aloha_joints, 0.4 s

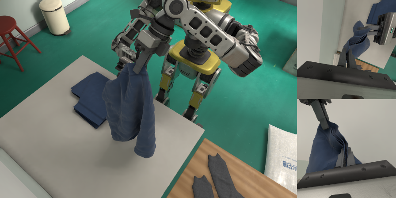R joints 41 21 -52 113 -60 -42 -111, 535 -29 460, 80 26 54, 15 -96 23, 6. L joints 113 17 -67 72 -98 100 -37, 536 49 551, 51 -18 -84, -86 0 -52, 5. Torso joints 463. Base. Camera 888 342 1052, -46 -33 -82, -61 80 2
[1.981, 0.291, -1.161, 1.257, -1.706, 1.737, -0.646, 0.05, 0.717, 0.372, -0.903, 1.965, -1.045, -0.731, -1.933, 0.06, 0.463, 0.000, 0.000, 0.000]

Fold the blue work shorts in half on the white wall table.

[1.942, 0.360, -1.123, 1.309, -1.681, 1.694, -0.676, 0.00, 0.799, 0.510, -0.903, 1.938, -1.074, -0.448, -1.820, 0.05, 0.463, 0.000, 0.000, 0.000]
